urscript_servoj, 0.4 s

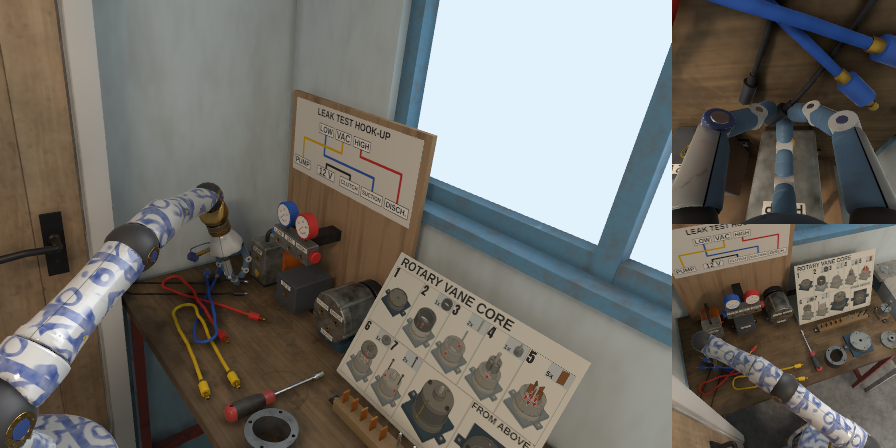R joints -25 65 9 34 -24 73 -9, 699 264 835, 27 -15 -95, 72 69 10, 10, tips 0 -17 146, 10 7 145, -9 6 145. Torso joints 417. Base. Camera -35 -638 1536, 72 56 -41, 65 -75 10
servoj([-0.4369, 1.1331, 0.1614, 0.5932, -0.4234, 1.2688, -0.1638])
rq_move(236)
set_thumb([0.000, -0.017, 0.146])
set_index([0.010, 0.007, 0.145])
set_middle([-0.009, 0.006, 0.145])
set_torso([0.417])
set_base([0.000, 0.000, 0.0000])

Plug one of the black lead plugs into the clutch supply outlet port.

rq_move(255)
set_thumb([0.000, -0.005, 0.141])
set_index([0.000, 0.000, 0.139])
set_middle([0.002, -0.001, 0.138])
